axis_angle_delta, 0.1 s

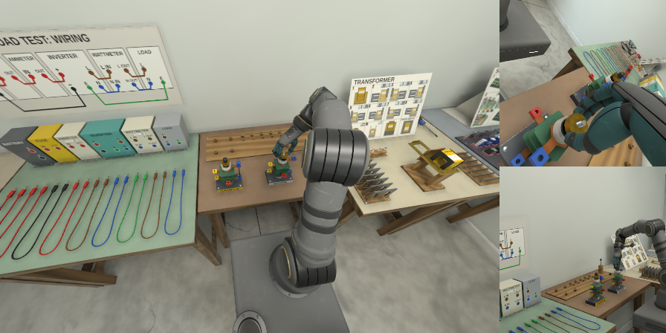R 406 -55 147, 0 -1 -100, -21 98 -1, 24, tips 12 21 104, 20 57 105, 5 58 105. Base. Head -10 52. Camera 13 145 613, 61 -11 -79, -17 -99 0

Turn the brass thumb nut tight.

position: 0.0 0.0 0.1; rotation: 0.01 0.00 -1.00 37.5; gripper: 0.9; thumb: 0.2 1.1 -0.3; index: -0.1 -0.6 -0.1; middle: 0.0 -0.6 -0.2
base: 0.0 0.0 0.0
